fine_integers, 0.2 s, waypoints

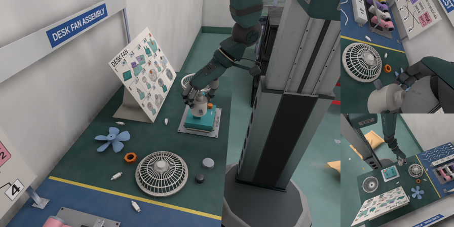R 218 -357 202, -15 -13 -98, 61 -79 1, 46, tips 16 16 124, 22 77 126, 4 78 126. Base. Camera 778 -290 608, -74 -22 -63, -26 97 -4
21834,-35686,20250,28942,9881,-2805,4609,1580,1606,12436,2154,7678,12561,440,7751,12555,0,0,0

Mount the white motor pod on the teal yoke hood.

17151,-36722,20441,29595,8125,-2876,3147,1739,4137,11853,2059,5931,12234,479,6707,12316,5,0,0
